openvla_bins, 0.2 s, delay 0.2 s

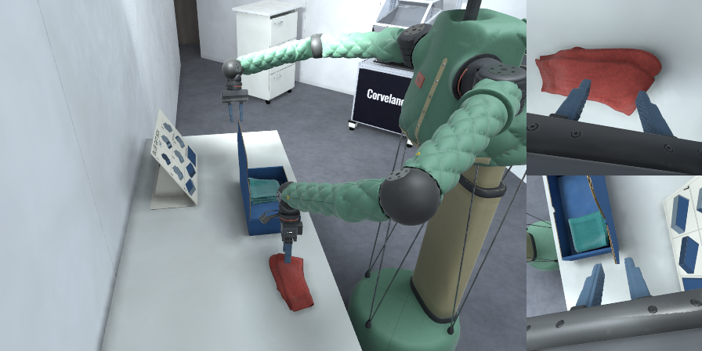R -113 -239 1696, 7 99 9, -99 8 -12, 30. L 79 261 1332, -4 95 30, -1 -30 95, 64. Base. Camera 1013, 0 -84 -55

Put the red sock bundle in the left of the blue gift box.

128 128 128 128 128 128 70 131 135 114 145 112 120 149 128 128 128
